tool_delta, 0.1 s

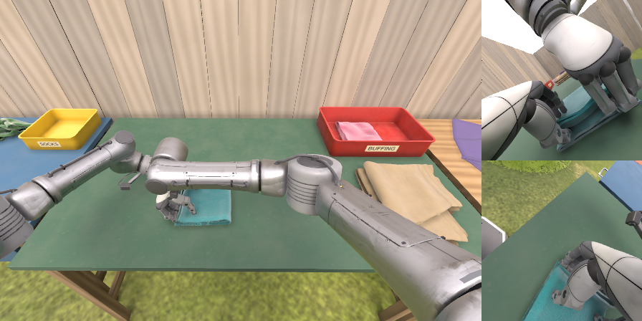R -172 611 403, 48 88 1, -88 48 -3, 36, tips 15 26 134, 24 79 135, 6 78 136, -12 76 131. L -181 613 515, 48 88 2, -88 48 -3, 31, tips 15 -28 134, 25 -75 135, 7 -75 135, -12 -76 132. Base. Head 0 43. Camera 645, 0 68 73, 100 0 0

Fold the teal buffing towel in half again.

R500499500500500500499t500500500i501499500m501500501r500499500 L500498499500500500503t499504501i500500500m500500500r500500500 B500500500 E501500
